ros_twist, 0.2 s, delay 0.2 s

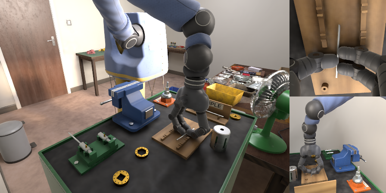R 725 -552 12, 1 0 -100, -99 16 -1, 0, tips 0 -10 159, 15 9 160, -15 9 160. Base. Camera 920 -1001 369, -60 68 -42, 75 67 1

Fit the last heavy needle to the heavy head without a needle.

twist: {linear: {x: 0.002, y: 0.000, z: 0.041}, angular: {x: 0.00, y: 0.00, z: 0.00}}
gripper: {position: 0.000}
thumb: {thumb_x: 0.000, thumb_y: 0.008, thumb_z: 0.000}
index: {index_x: 0.000, index_y: 0.000, index_z: 0.000}
middle: {middle_x: 0.000, middle_y: 0.000, middle_z: 0.000}
cmd_vel: {linear: {x: 0.000, y: 0.000}, angular: {z: 0.00}}
